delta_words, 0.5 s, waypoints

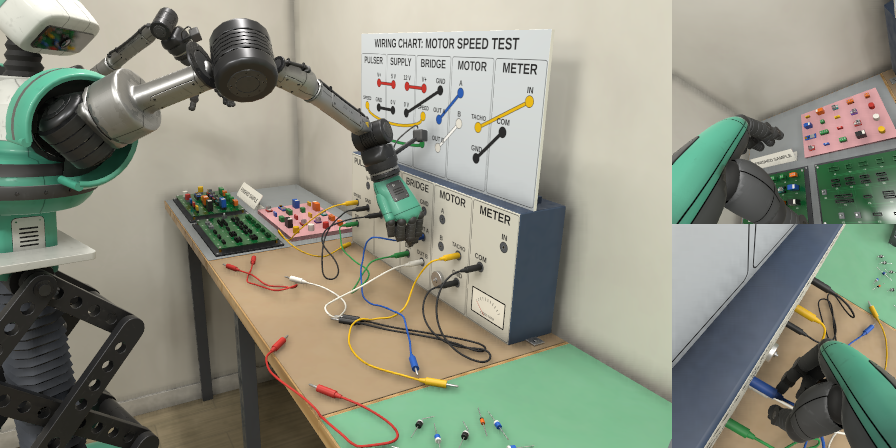R 140 389 1103, 5 91 41, 46 34 -82, 4, tips 15 33 124, 17 61 126, 7 43 72, -10 41 63, -22 39 56. L -320 157 1490, 0 100 0, -70 0 -71, 96, tips 15 12 123, 21 -106 124, 4 -106 125, -13 -107 122, -28 -104 102. Base. Camera 510, 0 31 95, 100 1 0

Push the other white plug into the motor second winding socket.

R left 24 up 23 near 17 ccw 4 open 5t500497500i499503500m500501502r500499502l501500503 L right 0 tipaway 0 B500500499
